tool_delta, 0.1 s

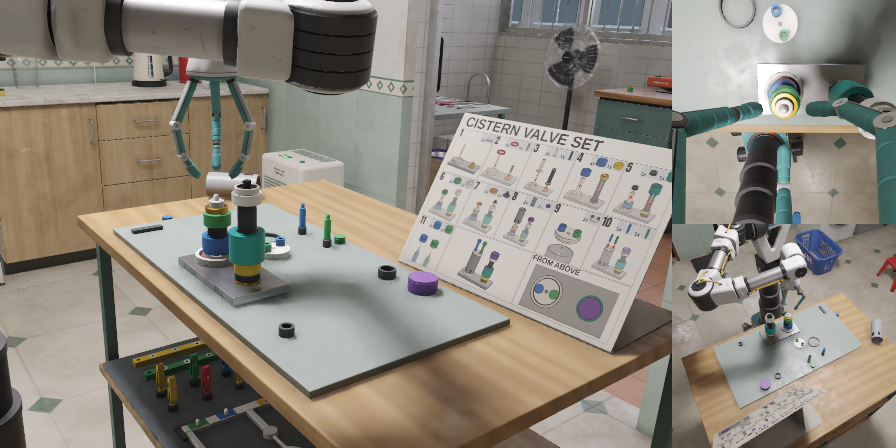R -187 252 1045, 0 100 0, 11 0 -99, 51, tips 0 -32 199, 28 16 200, -28 16 200. Base. Camera 1240, 1 31 95, 100 -3 0

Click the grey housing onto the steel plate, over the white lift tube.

R501501500500500500499t500500500i500500500m500501500 B500503501
